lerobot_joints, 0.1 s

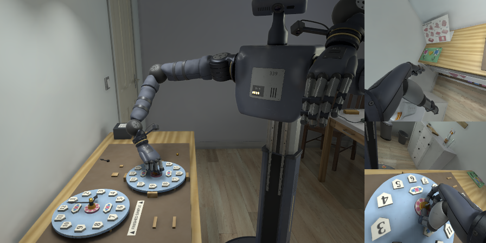R joints 68 76 -110 93 132 -45 -95, 364 -367 46, -8 1 -100, 14 99 0, 9, tips 18 30 106, 18 63 108, 6 45 63, -10 42 56, -22 42 51. L joints 89 64 -55 122 76 -98 52, 475 268 456, 0 0 -100, -100 0 0, 96, tips 15 12 123, 21 -106 124, 4 -106 125, -12 -107 122, -28 -104 102. Torso joints 807. Base. Camera 1042 403 607, -71 -64 -30, -66 75 -2
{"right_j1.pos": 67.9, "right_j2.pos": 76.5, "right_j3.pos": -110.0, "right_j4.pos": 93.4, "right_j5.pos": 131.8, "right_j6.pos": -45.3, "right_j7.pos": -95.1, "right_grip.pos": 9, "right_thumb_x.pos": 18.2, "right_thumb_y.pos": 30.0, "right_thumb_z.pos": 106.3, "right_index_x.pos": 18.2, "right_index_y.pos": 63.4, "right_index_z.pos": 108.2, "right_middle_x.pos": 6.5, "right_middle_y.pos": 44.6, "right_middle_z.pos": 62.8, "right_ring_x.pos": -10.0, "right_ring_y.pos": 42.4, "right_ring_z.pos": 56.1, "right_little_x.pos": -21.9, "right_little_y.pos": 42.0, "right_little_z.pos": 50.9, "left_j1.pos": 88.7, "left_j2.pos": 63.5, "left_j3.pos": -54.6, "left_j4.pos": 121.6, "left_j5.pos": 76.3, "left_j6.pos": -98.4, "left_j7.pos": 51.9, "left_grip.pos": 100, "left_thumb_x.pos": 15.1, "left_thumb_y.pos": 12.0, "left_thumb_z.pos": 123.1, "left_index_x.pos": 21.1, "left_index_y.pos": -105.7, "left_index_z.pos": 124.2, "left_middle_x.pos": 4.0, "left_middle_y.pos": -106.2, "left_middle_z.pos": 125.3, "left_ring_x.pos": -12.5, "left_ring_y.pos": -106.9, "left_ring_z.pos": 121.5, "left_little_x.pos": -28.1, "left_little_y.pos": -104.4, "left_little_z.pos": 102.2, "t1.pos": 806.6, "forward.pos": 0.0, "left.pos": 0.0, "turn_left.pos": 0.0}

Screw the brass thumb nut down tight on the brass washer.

{"right_j1.pos": 67.9, "right_j2.pos": 76.5, "right_j3.pos": -109.9, "right_j4.pos": 93.4, "right_j5.pos": 131.7, "right_j6.pos": -45.4, "right_j7.pos": -95.1, "right_grip.pos": 11, "right_thumb_x.pos": 18.2, "right_thumb_y.pos": 28.0, "right_thumb_z.pos": 106.3, "right_index_x.pos": 18.5, "right_index_y.pos": 65.0, "right_index_z.pos": 108.2, "right_middle_x.pos": 6.5, "right_middle_y.pos": 44.7, "right_middle_z.pos": 62.7, "right_ring_x.pos": -10.0, "right_ring_y.pos": 41.6, "right_ring_z.pos": 56.1, "right_little_x.pos": -21.2, "right_little_y.pos": 41.2, "right_little_z.pos": 51.4, "left_j1.pos": 88.7, "left_j2.pos": 63.5, "left_j3.pos": -54.6, "left_j4.pos": 121.6, "left_j5.pos": 76.4, "left_j6.pos": -98.4, "left_j7.pos": 51.9, "left_grip.pos": 100, "left_thumb_x.pos": 15.1, "left_thumb_y.pos": 12.0, "left_thumb_z.pos": 123.1, "left_index_x.pos": 21.1, "left_index_y.pos": -105.7, "left_index_z.pos": 124.2, "left_middle_x.pos": 4.0, "left_middle_y.pos": -106.2, "left_middle_z.pos": 125.3, "left_ring_x.pos": -12.5, "left_ring_y.pos": -106.9, "left_ring_z.pos": 121.5, "left_little_x.pos": -28.1, "left_little_y.pos": -104.4, "left_little_z.pos": 102.2, "t1.pos": 806.5, "forward.pos": 0.0, "left.pos": 0.0, "turn_left.pos": 0.0}
